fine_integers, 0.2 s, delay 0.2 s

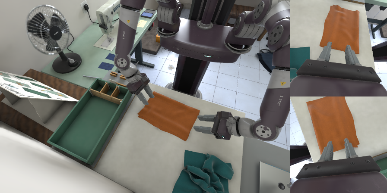R 481 -137 71, 13 54 -83, 97 -23 0, 38. L 513 116 69, -7 -75 -66, -100 9 0, 45. Base. Camera 814 15 657, -49 -25 -84, -39 92 -4
48143,-13673,7084,-21273,-16738,-6403,3780,51318,11574,6883,16304,-17825,7332,4503,0,0,0

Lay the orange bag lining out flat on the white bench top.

45088,-12452,5371,-24252,-12533,-8206,980,53135,8867,5120,19474,-15163,8895,1105,-5,-1,0
